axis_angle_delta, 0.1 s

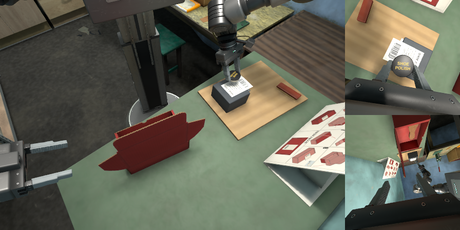R 593 -316 306, -8 90 -42, -100 -10 -1, 70. L 367 301 132, 38 15 -91, 38 -92 0, 53. Base. Camera 832 -104 727, -52 14 -84, 34 94 -5

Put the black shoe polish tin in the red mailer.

right position: 0.0 0.0 0.0
left position: 1.9 -6.8 0.0; rotation: 0.04 0.06 -1.00 4.2; gripper: 4.3
base: 0.0 0.0 0.0
